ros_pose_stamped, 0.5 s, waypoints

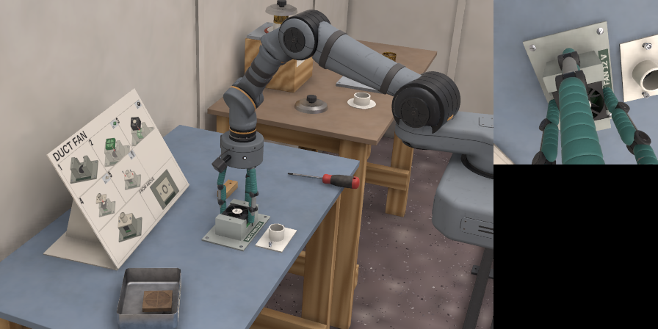R 640 -63 864, 1 0 -100, -87 -50 -1, 70. Base. Camera 2 1384 1792, 35 -82 -45, -91 -40 2
pose: {position: {x: 0.6399, y: -0.0633, z: 0.8636}, orientation: {x: -0.866, y: 0.501, z: -0.002, w: 0.003}}
gripper: {position: 0.0698}
base: {forward: 0.0000, left: 0.0000, turn_left: 0.000}

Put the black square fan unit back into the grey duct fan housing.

pose: {position: {x: 0.6399, y: -0.0633, z: 0.8627}, orientation: {x: -0.866, y: 0.501, z: -0.002, w: 0.004}}
gripper: {position: 0.0820}
